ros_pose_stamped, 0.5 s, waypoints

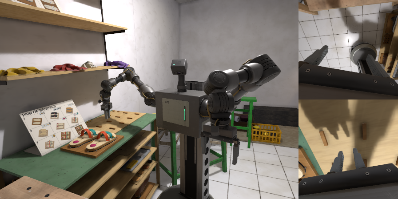R 237 -655 79, 1 1 -100, -92 -38 -1, 28. L 456 440 191, 0 0 -100, 0 -100 0, 110. Base. Camera 1094 709 568, -70 -68 -22, -69 72 -5
right_pose: {position: {x: 0.2373, y: -0.6550, z: 0.0787}, orientation: {x: -0.831, y: 0.557, z: 0.000, w: 0.006}}
right_gripper: {position: 0.0280}
left_pose: {position: {x: 0.4557, y: 0.4397, z: 0.1910}, orientation: {x: 1.000, y: 0.000, z: 0.000, w: 0.001}}
left_gripper: {position: 0.1100}
base: {forward: 0.0000, left: 0.0000, turn_left: 0.000}

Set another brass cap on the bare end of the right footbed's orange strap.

right_pose: {position: {x: 0.1169, y: -0.8076, z: 0.0574}, orientation: {x: -0.842, y: 0.540, z: 0.001, w: 0.001}}
left_pose: {position: {x: 0.4560, y: 0.4394, z: 0.1909}, orientation: {x: 1.000, y: 0.000, z: 0.000, w: 0.000}}
